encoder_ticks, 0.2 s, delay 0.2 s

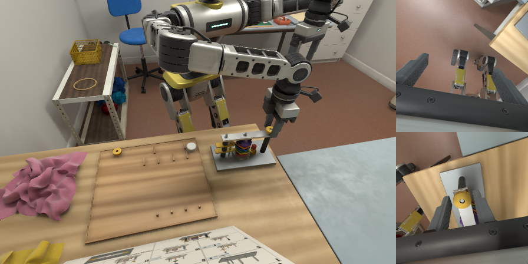R joints 100 18 -103 82 -79 82 -3, 486 -53 129, 0 0 -100, 91 -41 0, 38. L joints 111 49 -87 116 111 -101 69, 362 178 256, 0 0 -100, 0 -100 0, 110. Torso joints 356. Base. Camera 741 -510 571, -59 40 -71, 54 84 2
3184,2254,881,2984,1144,2981,2009,38,3307,2609,1060,3371,3308,904,2837,110,356,0,0,2048

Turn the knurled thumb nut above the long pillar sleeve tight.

3169,2260,906,2988,1125,2997,1388,38,3309,2609,1061,3370,3310,902,2837,110,355,0,0,2048
